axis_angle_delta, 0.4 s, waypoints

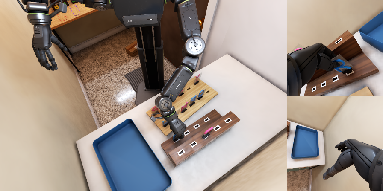R 535 -241 538, 0 0 -100, 100 0 0, 81, tips 13 -10 103, 18 89 104, 3 90 105, -11 90 102, -24 88 86. L 678 214 122, 15 9 -99, -71 -68 -17, 0, tips 12 -34 104, 21 -42 106, 5 -45 105, -8 -36 47, -18 -35 42. Base. Camera 895 165 865, -52 -17 -84, -11 98 -14

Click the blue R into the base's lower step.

right position: 0.0 0.0 0.0
left position: 0.0 0.0 -0.6; rotation: -0.12 -0.34 -0.93 0.1; thumb: 1.1 -4.2 -3.3; index: -1.0 2.6 -1.7; middle: -0.2 2.2 -1.6; ring: 0.0 0.0 0.0; little: 0.1 0.1 0.1
base: 0.0 0.0 -0.1
